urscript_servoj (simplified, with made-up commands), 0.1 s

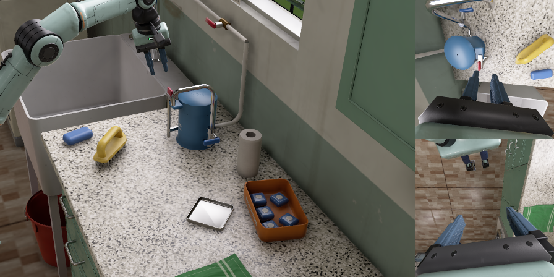R joints -65 31 -27 44 -6 115 37, 293 47 377, 0 0 -100, 0 100 0, 94. L joints 83 12 -14 54 15 83 61, -21 715 247, 4 21 -98, -40 -89 -21, 28. Torso joints 312. Camera 1282 -95 1019, -66 51 -55, 59 81 4
right: servoj([-1.1367, 0.5462, -0.4752, 0.7721, -0.1121, 2.0096, 0.6419])
right: rq_move(0)
left: servoj([1.4562, 0.2159, -0.2504, 0.9359, 0.2658, 1.4509, 1.0641])
left: rq_move(180)
set_torso([0.312])

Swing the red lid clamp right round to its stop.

right: servoj([-1.1375, 0.5433, -0.4755, 0.7772, -0.1130, 2.0075, 0.6417])
left: servoj([1.4966, 0.2717, -0.1936, 0.9601, 0.2658, 1.3460, 1.2808])
